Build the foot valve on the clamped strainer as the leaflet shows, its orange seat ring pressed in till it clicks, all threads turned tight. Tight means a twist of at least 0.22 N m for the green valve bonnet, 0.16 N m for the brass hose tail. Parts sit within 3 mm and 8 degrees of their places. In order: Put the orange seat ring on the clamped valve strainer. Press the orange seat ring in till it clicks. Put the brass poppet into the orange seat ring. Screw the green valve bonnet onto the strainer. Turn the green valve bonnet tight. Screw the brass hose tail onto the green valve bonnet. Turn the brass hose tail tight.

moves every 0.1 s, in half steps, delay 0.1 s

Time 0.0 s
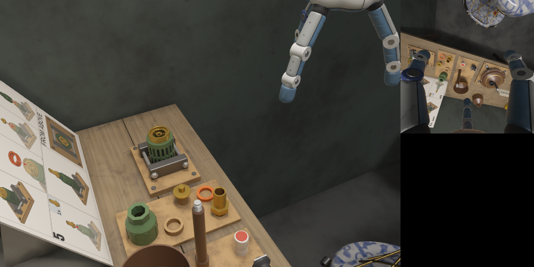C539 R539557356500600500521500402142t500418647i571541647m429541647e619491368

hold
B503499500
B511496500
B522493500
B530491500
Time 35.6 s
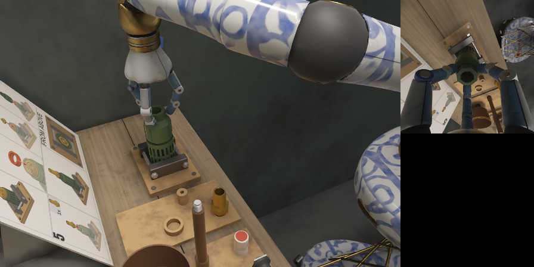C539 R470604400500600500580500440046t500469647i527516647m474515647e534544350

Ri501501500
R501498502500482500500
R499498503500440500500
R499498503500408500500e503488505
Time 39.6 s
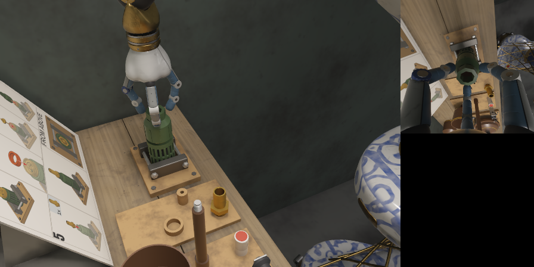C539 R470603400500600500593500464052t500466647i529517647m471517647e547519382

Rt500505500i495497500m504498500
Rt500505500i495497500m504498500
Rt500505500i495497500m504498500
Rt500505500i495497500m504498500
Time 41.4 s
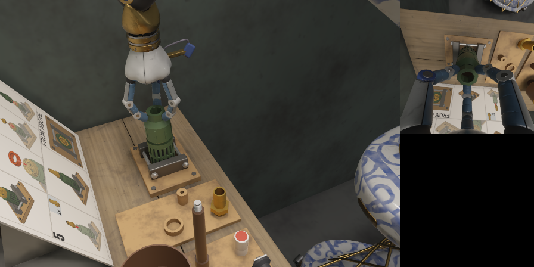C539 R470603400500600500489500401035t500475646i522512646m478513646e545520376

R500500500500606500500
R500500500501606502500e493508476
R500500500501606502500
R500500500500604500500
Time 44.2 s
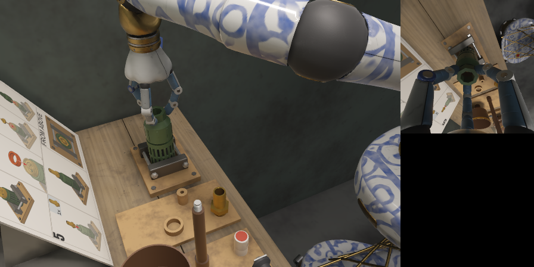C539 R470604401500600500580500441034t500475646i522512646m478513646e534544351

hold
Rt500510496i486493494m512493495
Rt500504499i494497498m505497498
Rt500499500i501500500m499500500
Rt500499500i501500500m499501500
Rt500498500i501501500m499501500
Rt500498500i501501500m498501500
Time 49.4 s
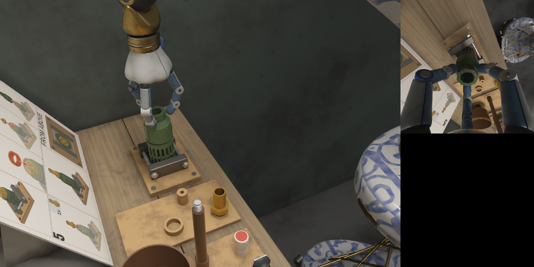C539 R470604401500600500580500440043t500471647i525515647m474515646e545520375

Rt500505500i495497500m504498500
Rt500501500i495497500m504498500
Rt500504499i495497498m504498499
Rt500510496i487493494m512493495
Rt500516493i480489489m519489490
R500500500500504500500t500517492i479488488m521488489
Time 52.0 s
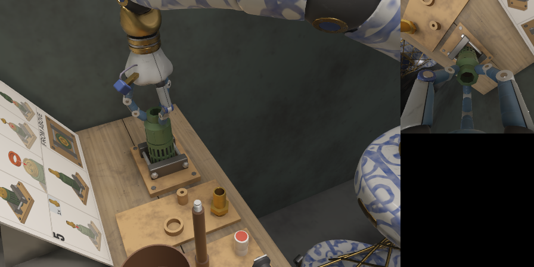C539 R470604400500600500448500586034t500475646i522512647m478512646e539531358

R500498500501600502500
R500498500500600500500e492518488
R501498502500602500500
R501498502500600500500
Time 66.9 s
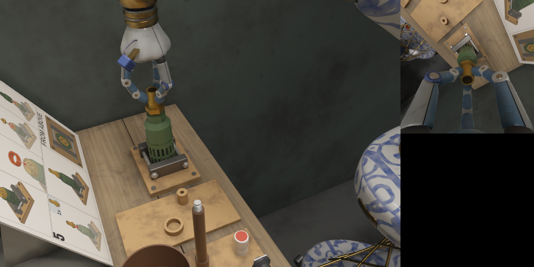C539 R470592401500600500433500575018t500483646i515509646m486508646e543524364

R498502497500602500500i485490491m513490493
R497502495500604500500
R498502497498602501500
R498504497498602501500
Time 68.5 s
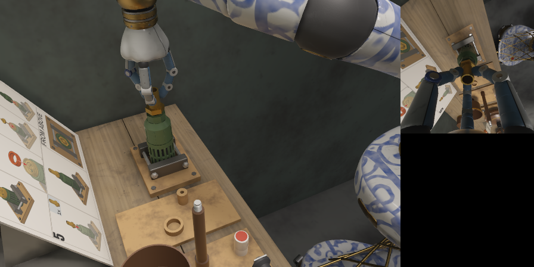C539 R470593400500600500584500446018t500483646i516508646m487508646e536538354

hold
R500502500t501511495i485491492m511491493
Rt500505498i493496497m505496497
Rt500499500i501500500m500501500
Ri501501500m499501500
Rt500499500i501501500m499501500
Rt500498500i501501500m498501500
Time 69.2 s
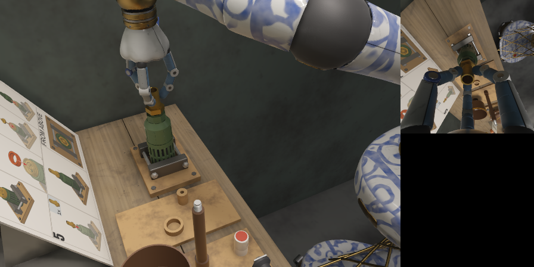C539 R470593400500600500582500443021t500481647i518509647m485509647e535541353

Rt500496500i503502500m496501500
Rt500493500i506504500m493504500
R500500500t500495500i504503500m494503500
hold
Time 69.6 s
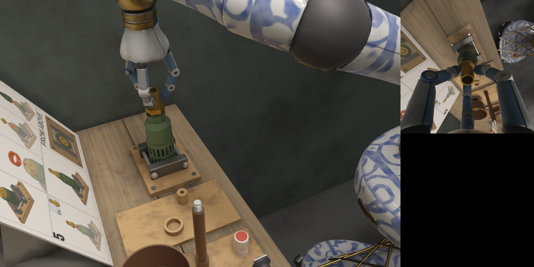C539 R470593400500600500582500443031t500476647i521512647m481511647e535541352

hold
R500498500500468500500
R500496500500426500500
R501496502500402500500e503490505
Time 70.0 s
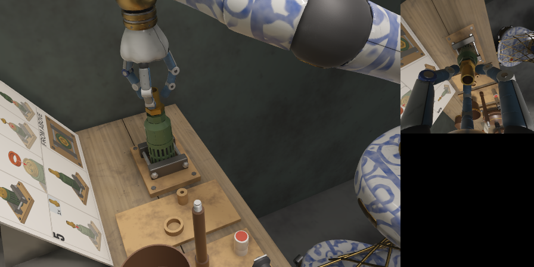C539 R470593400500600500591500459035t500475647i522513647m478513647e535540353

R501494502500396500500
R500496500500396500500
R500498500500396500500e504486507
R500498500500396500500
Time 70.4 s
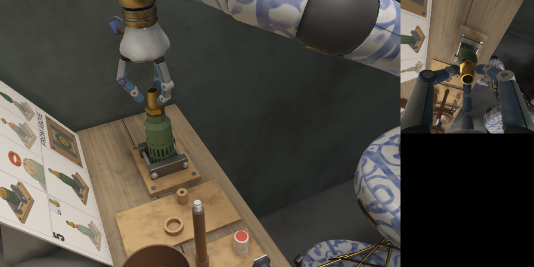C539 R470592400500600500593500536035t500475647i522513647m478513647e537537354

R500498500500396500500
R500498500500394500500e504486507
R500500500500396500500
R500500500500396500500
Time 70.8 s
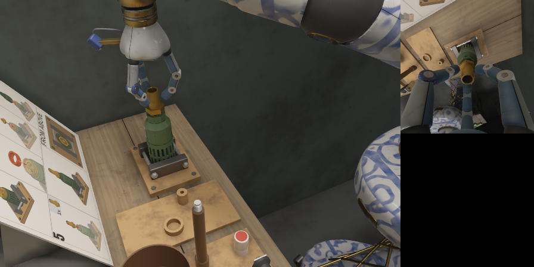C539 R470592400500600500538500592035t500475647i522513647m478513647e538534356

R501498502502396499500
R500498500502396499500e506490508
R499500498500398500500
R500500500499396498500
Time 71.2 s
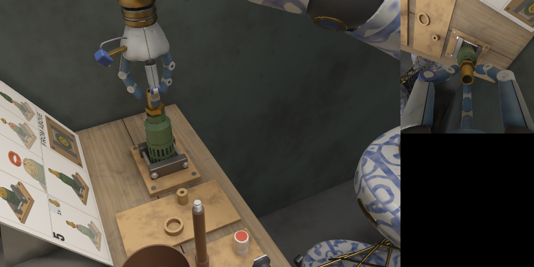C539 R470592400500600500460500592035t500475647i522513647m478513647e539531358

R503498501499396498500e505488511
R501500502500396500500
R500500500500396500500
R500500500500396500500
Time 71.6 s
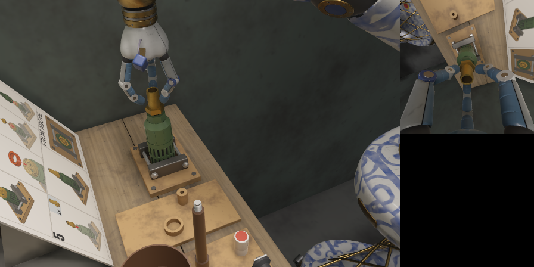C539 R470592400500600500406500534035t500475647i522513647m478513647e541527360

R500498500500396500500e505488511
R502500499502396499500
R500500500502396499500
R500498500500398500500
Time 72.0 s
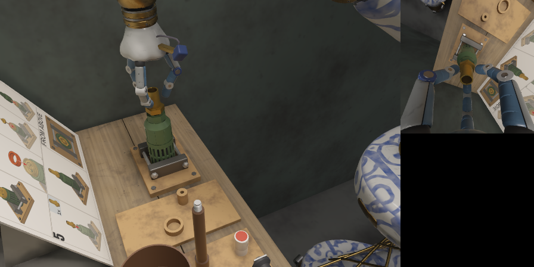C539 R470592400500600500410500456035t500475647i522513647m478513647e542524363

R500500500499396498500e506492516
R500500500500394500500
R500500500500398500500
R501498502500398500500
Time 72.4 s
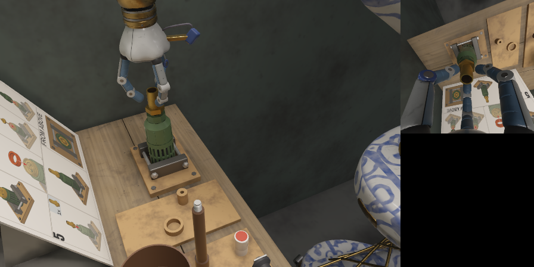C539 R470592400500600500469500405035t500475647i522513647m478513647e544522367

R500498500500396500500e504494514
R500500500500396500500
R500500500500396500500
R501498502500406500500
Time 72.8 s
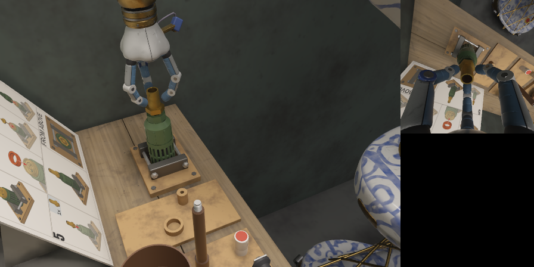C539 R470592400500600500547500412035t500475647i522513647m478513647e545520371

R500500500500420500500
R500502500500428500500e508492526
R501502502502438499500e515486559
R502502499500450500500e520490588
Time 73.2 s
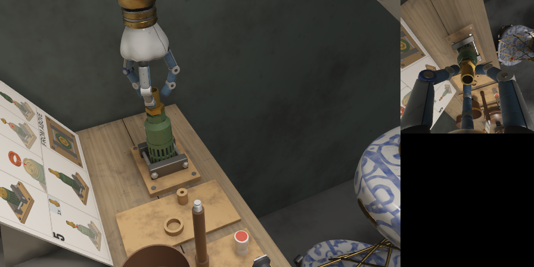C539 R470593400500600500589500455035t500475647i522513647m478513647e547518376

R500500500500454500500e520502599
R498498497500454500500e514518601
R498496497498460501500e509526590
R497494499498478501500
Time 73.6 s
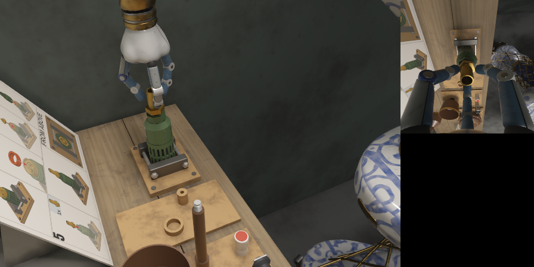C539 R470593400501600501599500489035t500475647i522513647m478513647e551519396

hold
hold
R501502497t500505500i496498500m504498500
Rt500506500i495497500
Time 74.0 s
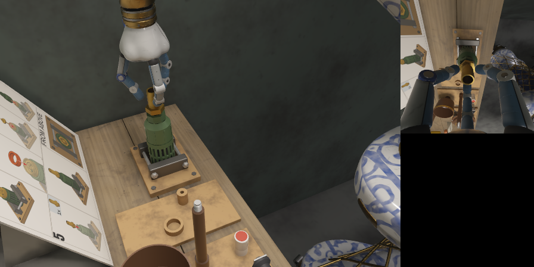C539 R470592400500600500600500495035t500475647i522513647m478513647e551521402

Rt500506500m505497500
Rt500506500i495497500m505497500
Rt500506500i495497500m505497500
Rt500503500i495497500m505497500
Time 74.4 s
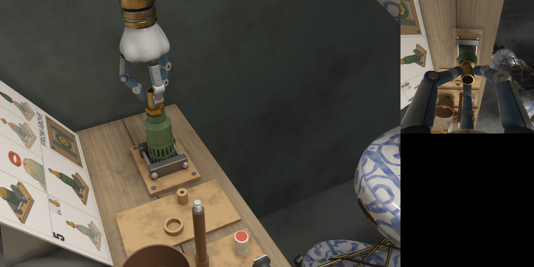C539 R470592400500600500600500495022t500482647i517510647m483510647e551521402

Rt500503499i497498499m502499499
Rt500507496i492495495m507496495
Rt500512494i486492492m513493492
Rt500514493i484490490m515491491
R500498500500512500500t500513494e503502505
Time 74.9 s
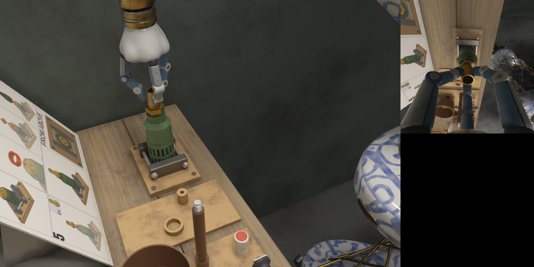C539 R470592400500600500600500495018t500484647i515509647m485509646e551521402

R500498500498552501500
R500498500498590501500
R502498499501602502500
R502498499501602502500
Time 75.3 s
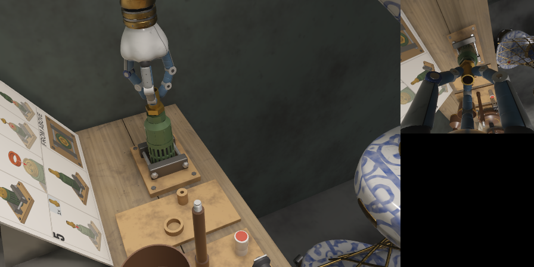C539 R470592400500600500586500449018t500484647i516509647m486509646e551521401

R502498499500604500500
R502498499500604500500
R502498499500604500500i484492492m513491493
R502498499500604500500
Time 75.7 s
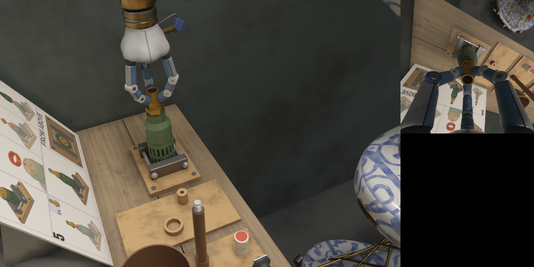C539 R470592400500600500523500403018t500483647i515508646m486509646e551518396

R501498497500604500500
R501498497500602500500
R501498497500604500500
R501498497500604500500
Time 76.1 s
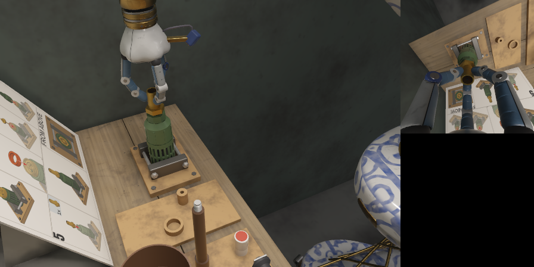C539 R470593400500600500446500416018t500483647i515508646m485508646e550518392

R499498498498604501500
R499498498498604501500
R499498498501606502500
R499498498501606502500
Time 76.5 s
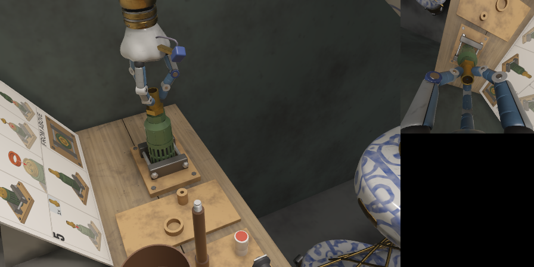C539 R470593400500600500402500480018t500483647i515509647m485508646e550517388

R499498498500604500500
R499498498500604500500
R499498498501604502500
R499498498501604502500
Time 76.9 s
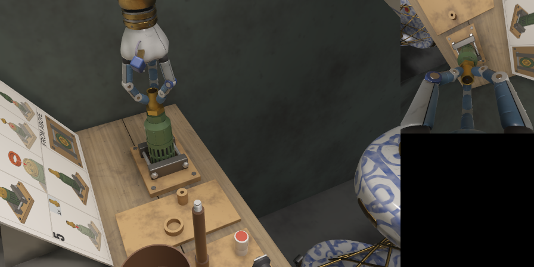C539 R470593400500600500418500557018t500483647i515509647m485509646e549517384

R499498498500604500500i486492492m514490492
R500498500500604500500
R500498500501604502500
R500498500501604502500
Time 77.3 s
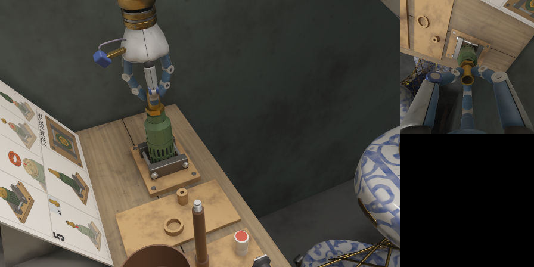C539 R470593400501600500485500599017t500485646i515508646m485509647e548518380

R500498500501602502500
R500498500500604500500i485493492m513487491
R500498500500604500500
R501500502501602502500e498500489
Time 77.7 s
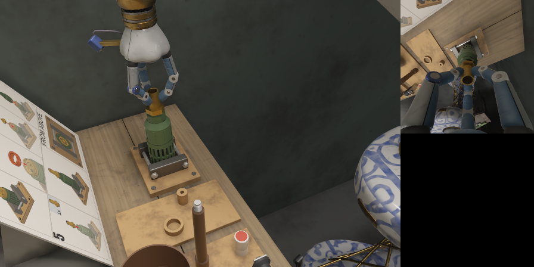C539 R470593400500600500560500580018t500484647i515508646m485510647e547518376

R500498500501604502500
R500498500500604500500
R502500499500604500500i485494492
R502498499500596500500
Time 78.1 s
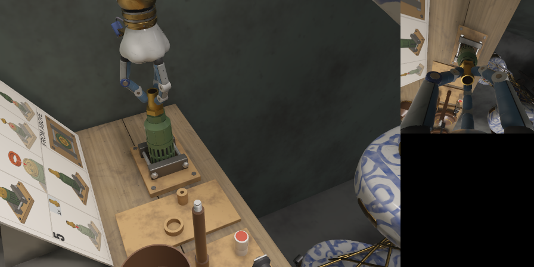C539 R470593400500600500599500512018t500484647i515508646m485510647e546519373

R502500499500568500500
R502500499502546499500e487518466
R503500501501536497500e473542438
R503502501500534500500e463564426
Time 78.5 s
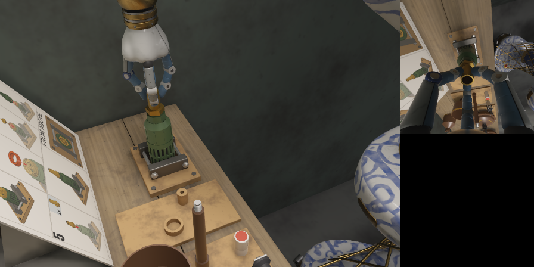C539 R470593401500600500593500463018t500484647i514508646m485509646e544521368

R501500502500536500500e458588430
R499498498502530499500i486495493m513487491e459598446
R498498497
R499498496500502500500e493518493
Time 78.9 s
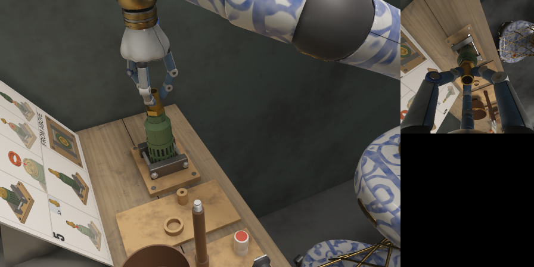C539 R470593401500600500582500443018t500484647i514509646m485509646e536539354

Re499506498
hold
Rt500508497i491497496m508492496
Rt500501499i498499499m501499499
Rt500499500i501500500m499500500
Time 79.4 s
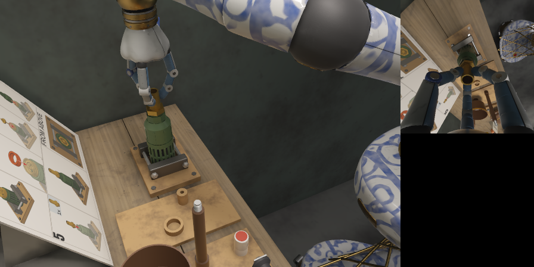C539 R470593401500600500582500442019t500483647i515509647m485509646e535541353

Rt500499500i501501500m498501500
Rt500499500m498501500
R501500502t500498499i501502499m497502500
Rt500493499i505504499m494503500
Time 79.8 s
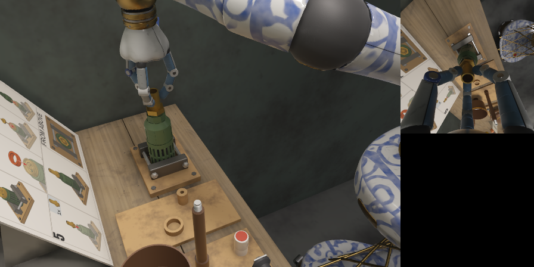C539 R470593400500600500582500443024t500480647i518510647m483510646e535541353

Rt500493499m495503500
Rt500495500i504502500
Rt500499500i501501500
R500500500500482500500t500496500i504502500m496502500
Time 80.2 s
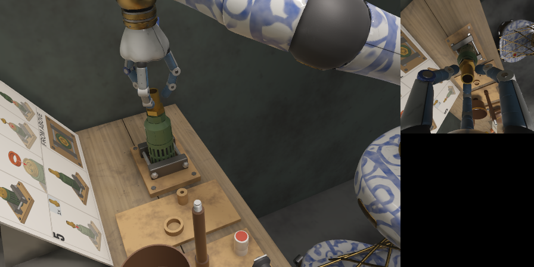C539 R470593400500600500582500443035t500474646i522513646m478513646e535541353

R500502500500440500500t500494500i506503500m494503500
R500504500500406500500i505503500m495503500
R501504502500394500500e504490502
R501502502500392500500
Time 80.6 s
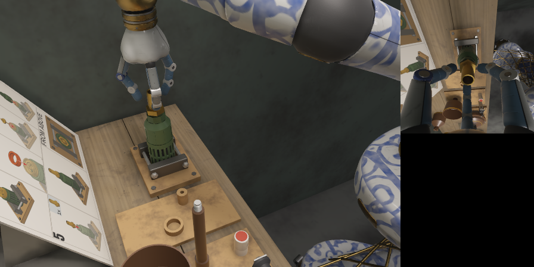C539 R470594400500600500600500491046t500468647i527515646m473515647e536539353

R500502500500392500500
R500502500500392500500e505488504
R500504500500392500500
R500504500500392500500
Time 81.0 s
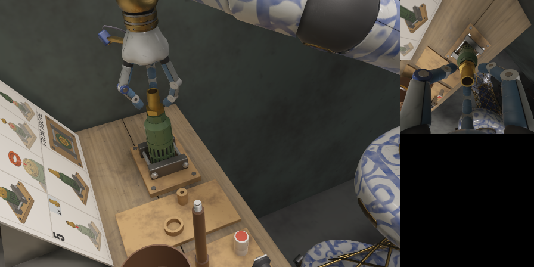C539 R470594400500600500574500567048t500468647i527516646m473516647e537536354

R500502500500392500500e506486506
R500504500500392500500
R500504500500392500500
R501502502500392500500e506486508
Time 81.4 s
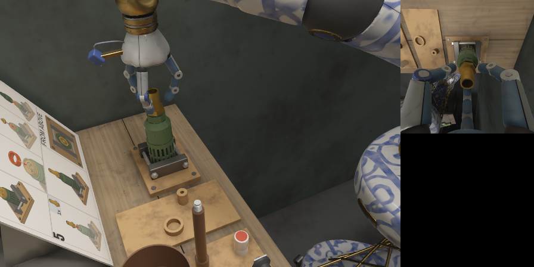C539 R470595400500600500499500600048t500468647i527516646m473516647e538533356

R500502500500394500500
R499504498500392500500
R502504499500392500500
R500502500500394500500e505490511
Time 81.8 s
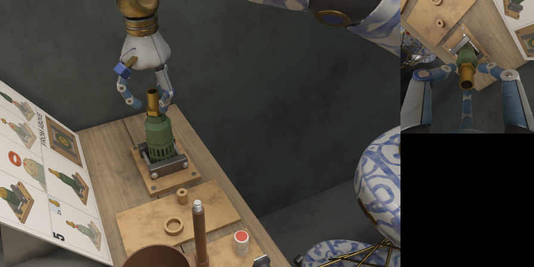C539 R470596400500600500425500567048t500468647i527516646m473516647e540529358

R500502500502394499500
R500504500502392499500
R500504500499392498500
R500504500499392498500e504490514
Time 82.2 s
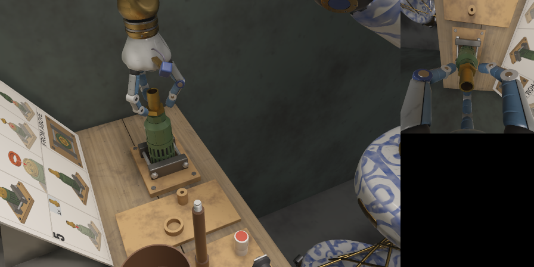C539 R470597400500600500401500490048t500468647i527516646m473516647e541527361

R500504500500394500500
R502502499500392500500
R501502502500392500500
R500504500500392500500e504492514
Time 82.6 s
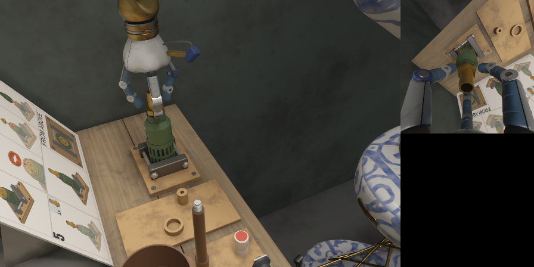C539 R470598400500600500441500420048t500468647i527516646m473516647e543524365

R500504500500394500500
R502504499502392499500
R500502500500392500500
R500502500500392500500
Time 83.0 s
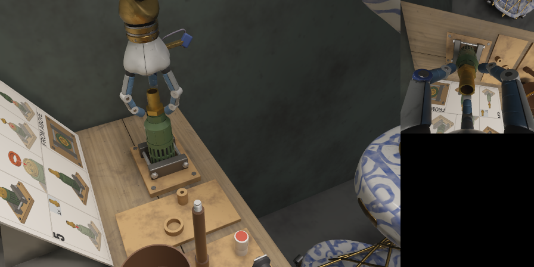C539 R470599400500600500519500402048t500468647i527516646m472516647e544522369

R501504502500390500500e506496516
R500504500500402500500
R500502500500426500500
R501502502500446500500e512488547
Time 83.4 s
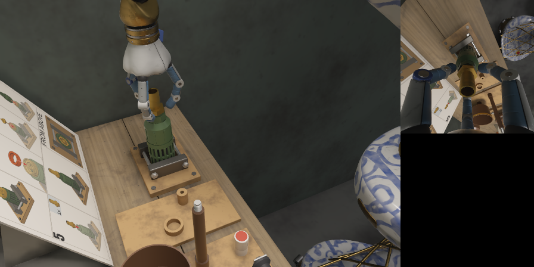C539 R470600400500600500582500443048t500468647i527516646m472516647e545520373

R502502499499452498500e520486588
R500498500500454500500e522494598
R497494499499470503500e514500565
hold
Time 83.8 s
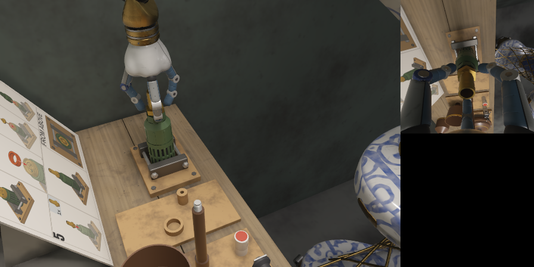C539 R470600401500600500597500476048t500468647i527516646m472516647e548519388

hold
R499500498500500500500t500502500i498499500m502499500
Rt500505500i496498500m504498500
hold
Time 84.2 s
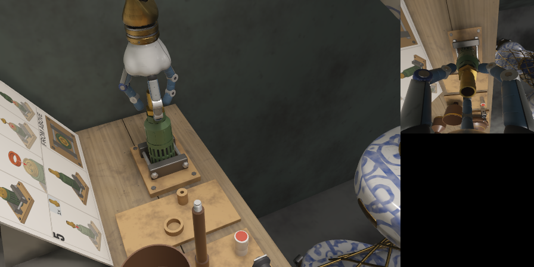C539 R470600400500600500597500478046t500469647i527516646m473515647e549519391

Rt500505500i496497500m504498500
Rt500505500i496497500m504498500
Rt500505500i496497500m504497500
Rt500505500i496498500m504497500
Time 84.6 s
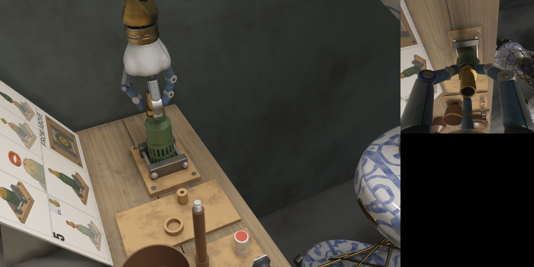C539 R470600400500600500597500478035t500475647i522513647m478513647e549519391

Rt500502500i500501500m504497500
Rt500503499i496498499m504498499
Rt500509496i488493494m511494494
Rt500512494i484490492m514492492
Rt500511495
R500500500500504500500
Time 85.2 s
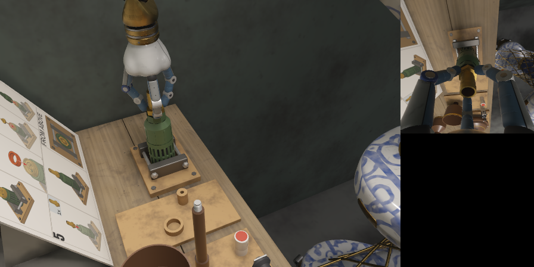C539 R470600400500600500597500478030t500478646i520512646m480511646e549519391

R500500500500538500500
R500498500500580500500m513492494
R502498499500598500500t500511495i484492493m514491493
R502498499500600500500t500513494i482491491m516490492
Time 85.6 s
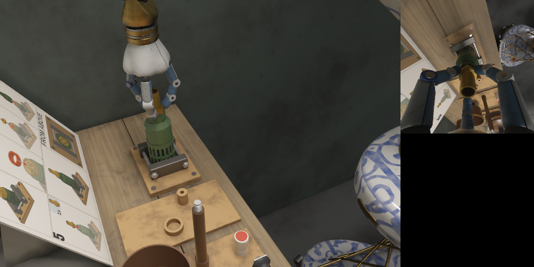C539 R470600400500600500581500441029t500478646i521511646m481512646e549519390

R502498499500600500500t500515493i480490490m517489490
R502500499501602502500t500516493m518489490
R502498499501602502500
R502498499500600500500
